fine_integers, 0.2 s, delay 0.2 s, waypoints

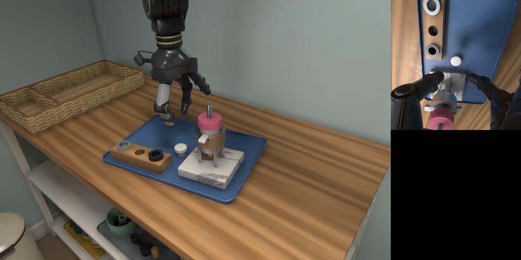R 795 -100 137, 0 0 -100, 28 -96 0, 49, tips 0 -37 176, 30 124 157, 0 35 178, -30 125 157. Base. Camera 286 356 504, 60 -61 -53, -74 -67 -6
79484,-9956,13659,31055,4498,-27,4853,0,-3677,17558,3034,12437,15689,0,3506,17831,-3034,12456,15707,0,0,0

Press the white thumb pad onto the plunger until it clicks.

79848,-10057,6706,29579,10502,9,4888,0,-3713,17623,3034,12463,15665,0,3547,17809,-3034,12483,15681,62,-2,0
